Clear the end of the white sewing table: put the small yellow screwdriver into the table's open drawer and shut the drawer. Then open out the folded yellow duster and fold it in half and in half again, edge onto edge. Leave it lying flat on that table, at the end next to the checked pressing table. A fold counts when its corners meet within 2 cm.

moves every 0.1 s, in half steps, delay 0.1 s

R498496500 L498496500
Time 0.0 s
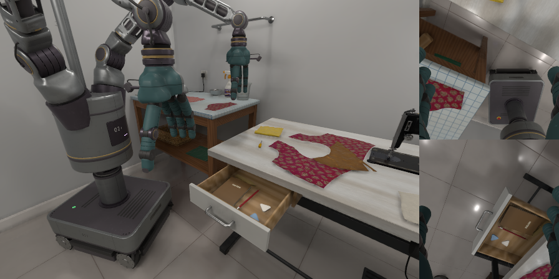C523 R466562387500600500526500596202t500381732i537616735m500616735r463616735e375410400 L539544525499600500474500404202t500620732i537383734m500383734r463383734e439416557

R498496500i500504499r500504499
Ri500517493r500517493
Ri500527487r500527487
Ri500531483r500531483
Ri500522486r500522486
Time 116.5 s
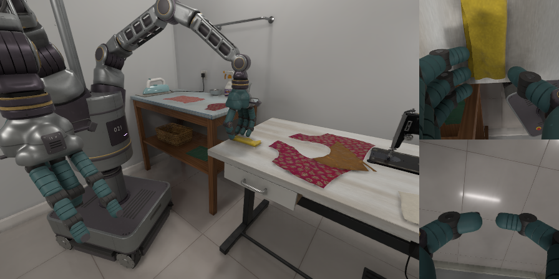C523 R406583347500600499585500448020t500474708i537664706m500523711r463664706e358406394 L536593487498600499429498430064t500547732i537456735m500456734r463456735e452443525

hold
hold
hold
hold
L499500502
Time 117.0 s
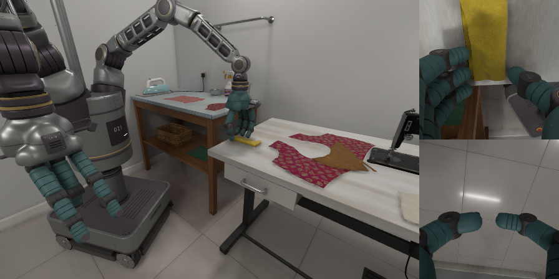C523 R406583347500600499585500448020t500474708i537664706m500523711r463664706e358406394 L536594487499600499429499430064t500547732i537456735m500456734r463456735e452443525

L500504502
L500506502
L499506502
L499504502
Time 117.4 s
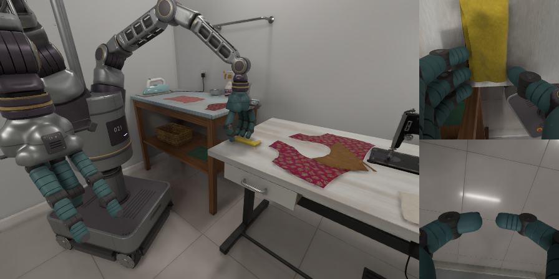C523 R406583347500600499585500448020t500474708i537664706m500523711r463664706e358406394 L537596487499600499429499430064t500547732i537456734m500456734r463456734e452445525

L499496502
hold
hold
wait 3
L499496502498498500500t500499500i500501500m500501500r500502500
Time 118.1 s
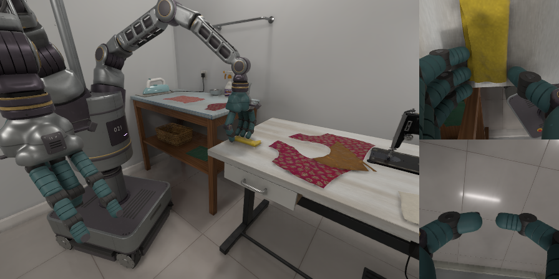C523 R406583347500600499585500448020t500474708i537664706m500523711r463664706e358406394 L537596487499600499429499430063t500547732i537456734m500456734r463456735e452445525

L501498504r500501500
L501498506496500501500t500496500i500502500m500502500r500502500
L504496507497500503500t500493499i500503500m500503500r500503500
L504496507497500503500t500491498i500505499m500505499r500504499
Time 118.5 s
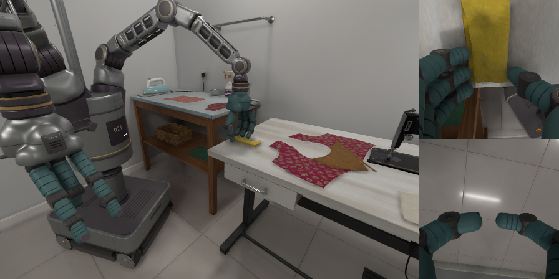C523 R406583347500600500585500448020t500474708i537664706m500523711r463664706e358406394 L537595488498600498429497430060t500545732i537457734m500457734r463458734e453445527

L504496507497500503500t500490498i500506499m500506499r500506499
L504496507495500503500t500492498i500506499m500506499r500506499
L504494507495500503500t500494499i500505500
L504496507497500503500t500495500i500504500m500504500r500504500
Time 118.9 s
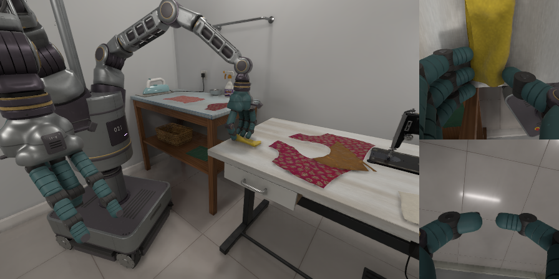C523 R406583347500600500585500448020t500474708i537664706m500523711r463664706e358406394 L538595489496600495429494430044t500535729i537464733m500464733r463464733e455447529

Lt500496500i500504500m500504500r500504500
Lt500497500
L496496501t500499500i500502500m500502500r500502500
Lt500501501
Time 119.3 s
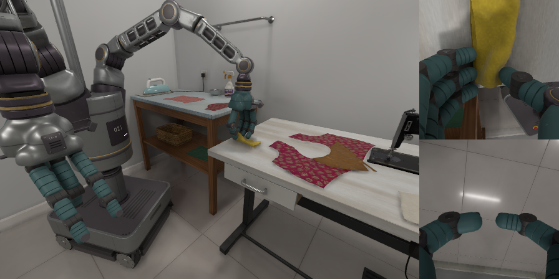C523 R406583347500600500585500448020t500474708i537664706m500523711r463664706e358406394 L538595489494600495429492430035t500531729i537468733m500468733r463468733e455447530

Lt500503502m500500501r500500501
Li500500501
Lt500502501
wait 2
L498492500t500501500
L496488499t500504500i500497500m500497500r500497500
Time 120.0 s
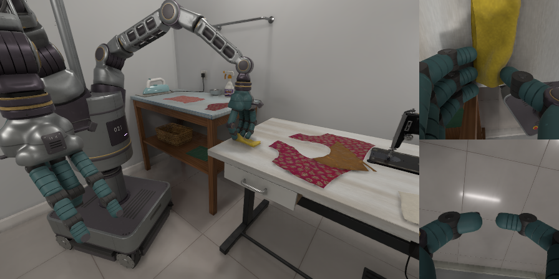C523 R406583347500600499585500448020t500474708i537664706m500523711r463664706e358406394 L538595489495600495429492430038t500534731i537468734m500467734r463468734e455447530

L496478499503500497500t500508501i500492500m500493500r500492500
L496470499505500495500t500509501i500491500m500491500r500491500
L498460499506500492500
L500454502507500494500t500504500
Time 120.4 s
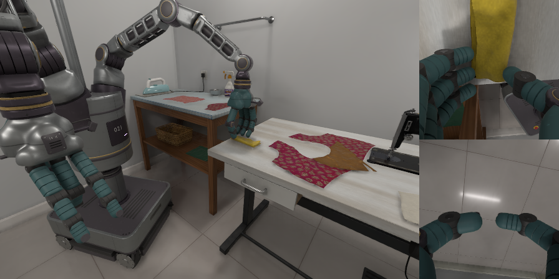C523 R406583347500600500585500448020t500474708i537664706m500523711r463664706e358406394 L538591489497600497429496429053t500541732i537460734m500460734r463460734e452442528

L504438501505500497500
L511422501
L515410500502500500500
L515408500
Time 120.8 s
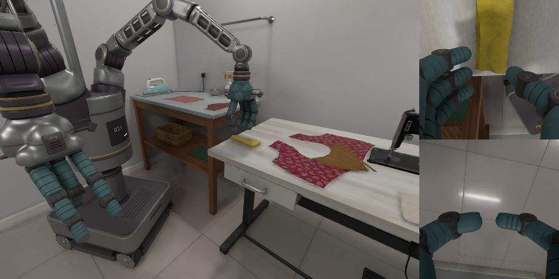C523 R406583347500600500585500448020t500474708i537664706m500523711r463664706e358406394 L540578489500600499429500429058t500544732i537459734m500458734r463459734e448435527

L510424499
L508444500
L502472501
hold
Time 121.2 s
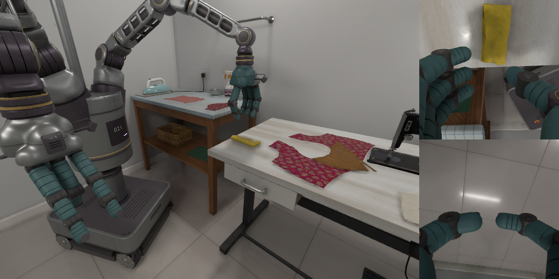C523 R406583347500600499585500448020t500474708i537664706m500523711r463664706e358406394 L542564488500600500429500429058t500544732i537459734m500458734r463459734e446432528

L499498502
hold
hold
hold
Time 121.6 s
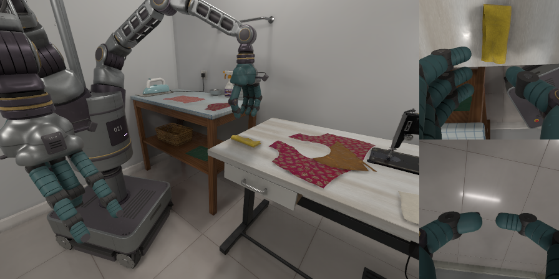C523 R406583347500600499585500448020t500474708i537664706m500523711r463664706e358406394 L542564488500600500429500429058t500544732i537459734m500458734r463459734e447432528

hold
hold
hold
hold
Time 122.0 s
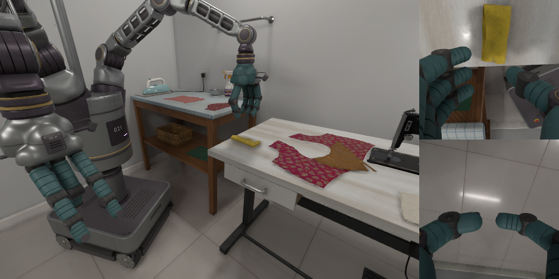C523 R406583347500600499585500448020t500474708i537664706m500523711r463664706e358406394 L542564488500600500429500429058t500544732i537459734m500458734r463459734e447432528

hold
hold
hold
hold
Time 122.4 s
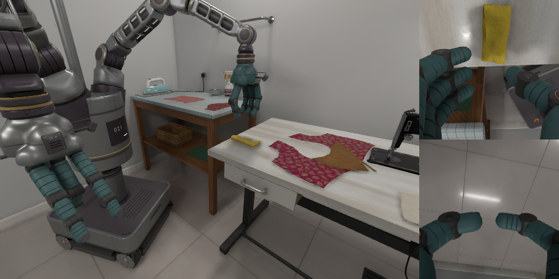C523 R406583347500600499585500448020t500474708i537664706m500523711r463664706e358406394 L542564488500600500429500429058t500544732i537459734m500458734r463459734e447432528

done
